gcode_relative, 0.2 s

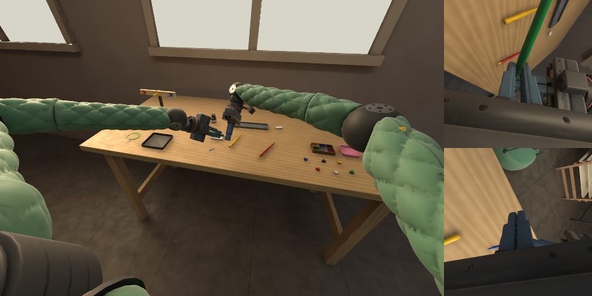R 730 287 114, -64 -5 -76, -76 4 64, 1. L 729 336 121, 64 -54 -55, 64 -3 77, 9. Camera 142 44 543, 72 33 -61, 42 -91 0

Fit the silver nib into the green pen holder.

T1 G91 G1 X0.0 Y1.3 Z0.5 A-0.5 B-0.1 C0.5 S0.0
T2 G91 G1 X0.0 Y-0.1 Z0.0 A0.0 B0.0 C0.0 S0.0
